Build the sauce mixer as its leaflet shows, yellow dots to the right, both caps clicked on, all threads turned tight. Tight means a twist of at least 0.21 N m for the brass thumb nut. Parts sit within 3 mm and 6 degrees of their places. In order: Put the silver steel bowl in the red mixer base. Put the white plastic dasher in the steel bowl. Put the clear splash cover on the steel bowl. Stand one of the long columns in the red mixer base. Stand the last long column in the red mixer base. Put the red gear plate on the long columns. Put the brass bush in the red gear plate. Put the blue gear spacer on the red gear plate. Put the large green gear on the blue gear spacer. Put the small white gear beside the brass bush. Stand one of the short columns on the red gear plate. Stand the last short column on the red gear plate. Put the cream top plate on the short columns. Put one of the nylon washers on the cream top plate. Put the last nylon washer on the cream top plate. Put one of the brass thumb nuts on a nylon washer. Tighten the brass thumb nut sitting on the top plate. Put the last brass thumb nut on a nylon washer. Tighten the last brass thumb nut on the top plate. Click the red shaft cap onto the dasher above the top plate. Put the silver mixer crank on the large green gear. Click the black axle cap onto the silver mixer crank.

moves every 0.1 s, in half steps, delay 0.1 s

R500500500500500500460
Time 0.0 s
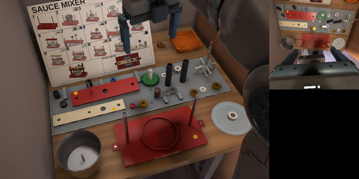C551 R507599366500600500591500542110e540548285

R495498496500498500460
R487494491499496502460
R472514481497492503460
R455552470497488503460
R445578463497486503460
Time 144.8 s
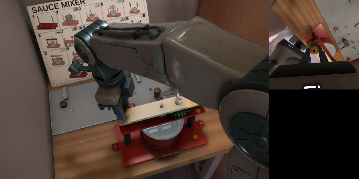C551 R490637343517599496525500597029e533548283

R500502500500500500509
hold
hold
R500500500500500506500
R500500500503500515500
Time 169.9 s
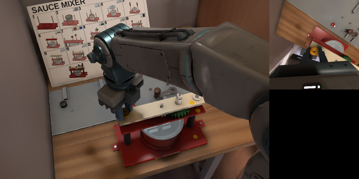C551 R489639343500600500577500564027e540547279

R500500500500608500500
R500500500500608500500
R500500500500608500500
R500500500500608500500
R500500500500608500500
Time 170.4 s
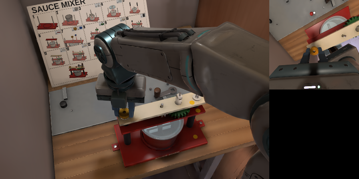C551 R489639343500600500595500469027e540547278

R500500500500608500500
R500502500500608500500
R500502500500608500500
R500502500500608500500
R500502500500608500500
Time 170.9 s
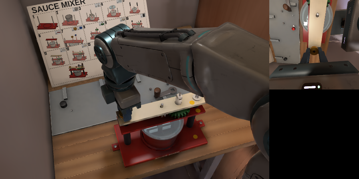C551 R489639343500600500524500403027e540547278

R500502500500606500500
R500502500500606500500
R500502500500584500500
R500500500500542500500
hold
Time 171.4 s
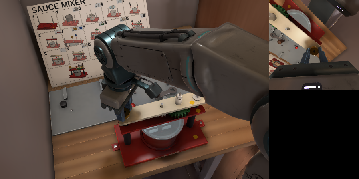C551 R489639343500600500449500414027e540547278

hold
R500500500500500500511
hold
hold
hold
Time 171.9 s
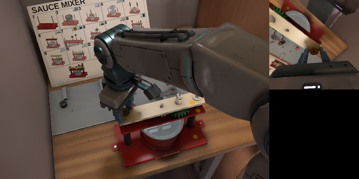C551 R489639343500600500448500415038e540547278

R500500500500492500500
R500500500500454500500
R500500500500414500500
R500500500500396500500
R500500500500394500500
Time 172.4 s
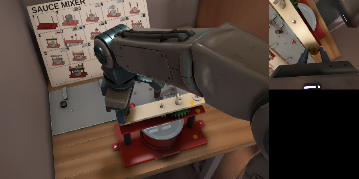C551 R489639343500600500499500400038e540547278

R500500500500394500500
R500500500500392500500
R500500500500392500500
R500500500500392500500
R500500500500392500500
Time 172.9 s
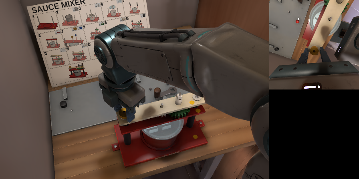C551 R489639343500600500578500437038e540547278

R502500501500394500500
R502500501500394500500
R500500500500392500500
R500500500500392500500
R500500500500392500500
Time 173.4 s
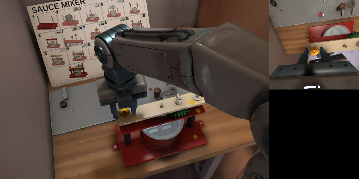C551 R489639343500600500591501542038e540547279

R500500500500392500500
R500500500501392498500
R500500500501394498500
R500500500500394500500
R500500500500392500500
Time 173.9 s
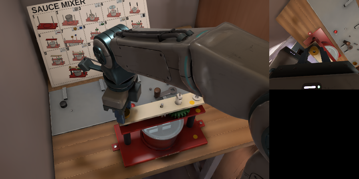C551 R489639343500600500513500599038e539547279

R502500501500392500500
R500498500500392500500
R500498500500394500500
R500500500500394500500
R500500500500392500500
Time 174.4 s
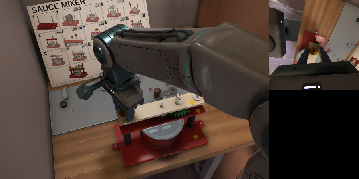C551 R489639343500600500430500572038e539547279

R500500500500392500500
R500500500500400500500
R500500500500438500500
R500500500500478500500
hold
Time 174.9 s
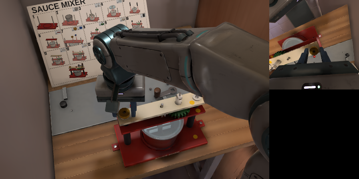C551 R489639343501600500400501501038e539547279

R500500500500500500462
hold
R500500500
hold
R500500500500508500500
R500500500502546501500
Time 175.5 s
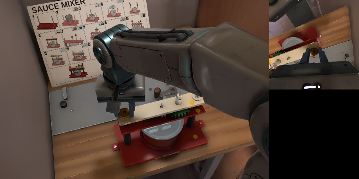C551 R489639343501600500400501502029e539547279

R500500500502586501500
R500500500500604500500
R500500500499606502500
R500500500499608502500
R500500500500608500500
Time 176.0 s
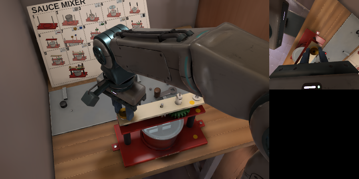C551 R489639343500600500433500575029e540547279

R500500500500608500500
R500500500500608500500
R500500500500608500500
R500500500500608500500
R500500500500608500500
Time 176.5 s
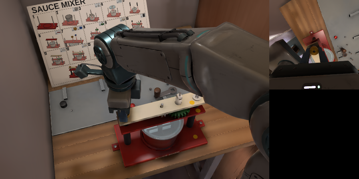C551 R489639343500600500528500596029e539547279

R500500500500608500500
R500500500500608500500
R500500500500608500500
R500500500500608500500
R500500500500606500500
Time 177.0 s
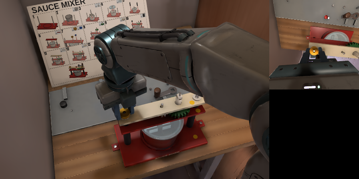C551 R489639343500600500596500527029e540547279

R500500500500588500500
R500500500500570500500
R500500500500560500500
R500500500500558500500
R500500500500560500500
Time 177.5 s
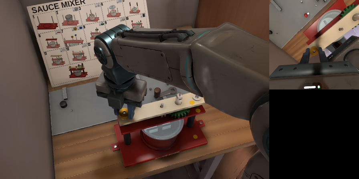C551 R489639343500600500590500456029e540547278

R500500500500560500500
R500500500500558500500
R500500500500558500500
R500500500500560500500
R500500500500558500500
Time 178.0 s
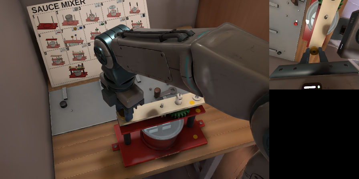C551 R489639343500600500558500419029e540547278

R500500500500544500500
R500500500500500500500
hold
hold
hold
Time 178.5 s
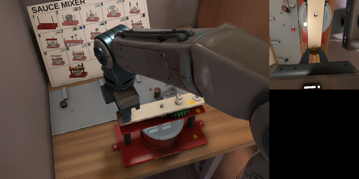C551 R489639343500600500539500408028e540547278

hold
R500500500500502500500
R500500500500514500500
R500500500500528500500
R500500500500524500500
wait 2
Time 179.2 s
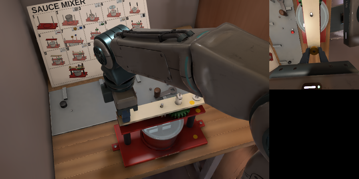C551 R489639343500600500527500404029e540547278

R500500500500502500510
R500500500500502500508
hold
hold
hold
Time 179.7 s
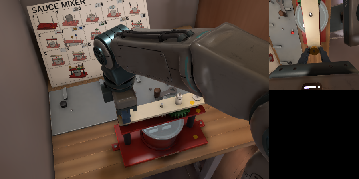C551 R489639343500600500526500404037e540547279

hold
R503474503
R510452506500498500503
R537448524500494500500
R565458544500488500500
R583480557500484500497
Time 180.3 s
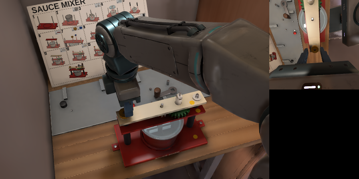C551 R495630346500600500529500404040e542547276

R588500560500484500500
R588516560498484499503
R587524561500484500500
R586530560501484498500
R585532557501484498500
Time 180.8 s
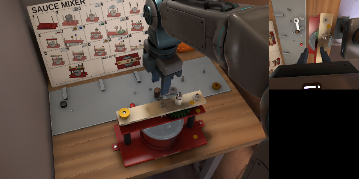C551 R518632362499600500544500410040e542548283

R583536557500484500500
R584540559500484500500
R583542557501484498500
R581544556501486498500
R580548555501486498500
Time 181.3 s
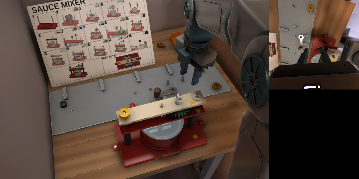C551 R541643377500600500557500418040e541551298

R580552555500486500500
R577556552502486501500
R573560549501486498500
R569566546501488498500
R562568542500488500500
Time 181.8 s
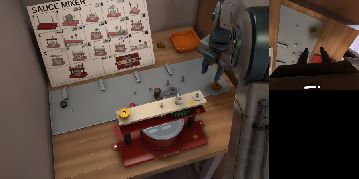C551 R562658391500600500567500426040e545559318

R542562528
R521548515503496500500
R506526505
hold
R500500500
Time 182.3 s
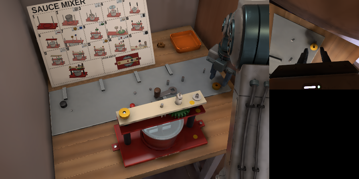C551 R570670397500600500571500429040e548564326

hold
R500500500500502500500
R500504500500508500500
R499508502500516500500
R497512500498524499500
R498514499498528499500
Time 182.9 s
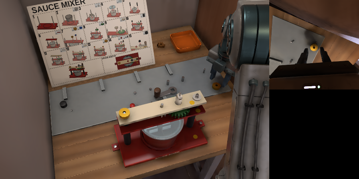C551 R570671397500600500566500425040e548564327

R500520500500526500500
R500524500500518500500
R500522500
R500518500500502500500
R500512500
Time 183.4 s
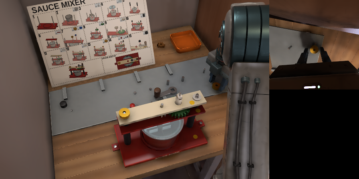C551 R570677397500600500551500414040e546567330

R500504500
hold
R500498500500500500460
hold
hold
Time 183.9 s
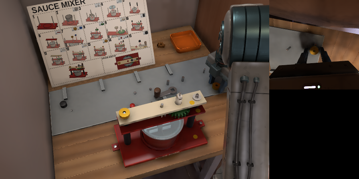C551 R570678397500600500551500414029e546567330

hold
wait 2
R498476496500494500500
R494450492500486500500
R484438479500462500500
R478440468500440500500
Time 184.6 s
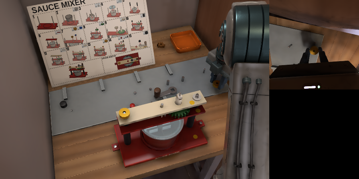C551 R569671396500600500558500418029e546563324

R474442462500430500500
R473444461500428500500
R471448460499428502500
R471450463499428502500
R471450463500428500500
